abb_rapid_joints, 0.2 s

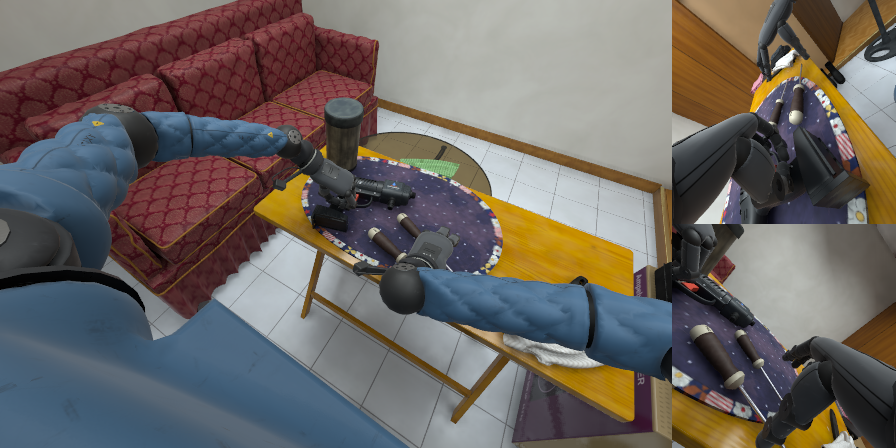R joints 79 -3 -113 91 -164 92 -72, 510 62 815, 37 -13 -92, 93 3 37, 96, tips 17 -13 122, 29 106 123, 6 107 125, -18 107 121. L joints 73 56 -93 76 -52 39 93, 565 316 791, 22 -4 -97, -25 96 -10, 0, tips 18 -36 107, 24 -52 108, 6 -44 69, -13 -41 61. Torso joints 338. Camera 129 45 1335, 53 35 -77, 55 -83 0
T_ROB_R: MoveAbsJ [79.0,-2.6,-113.5,91.2,-164.1,92.4,-72.0], vmax, fine, tool0;
T_ROB_R: g_MoveTo 96.0;
T_ROB_R: Set_thumb [16.8,-12.8,121.9];
T_ROB_R: Set_index [29.1,106.0,123.5];
T_ROB_R: Set_middle [5.6,107.0,124.6];
T_ROB_R: Set_ring [-18.0,106.8,121.1];
T_ROB_L: MoveAbsJ [73.5,56.0,-93.1,76.0,-52.0,38.7,93.2], vmax, fine, tool0;
T_ROB_L: g_MoveTo 0.0;
T_ROB_L: Set_thumb [17.5,-36.2,107.2];
T_ROB_L: Set_index [24.4,-52.4,108.1];
T_ROB_L: Set_middle [5.6,-43.9,69.2];
T_ROB_L: Set_ring [-13.3,-41.1,61.1];
Set_torso [337.6];

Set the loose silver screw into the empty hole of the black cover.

T_ROB_R: Set_thumb [16.8,-12.7,121.9];
T_ROB_R: Set_index [29.1,105.9,123.5];
T_ROB_L: MoveAbsJ [73.7,56.3,-93.3,76.3,-52.2,39.0,93.6], vmax, fine, tool0;
T_ROB_L: Set_thumb [18.0,-38.5,106.3];
T_ROB_L: Set_index [24.4,-51.0,107.2];
T_ROB_L: Set_middle [5.6,-43.9,69.7];
T_ROB_L: Set_ring [-13.2,-40.8,61.2];
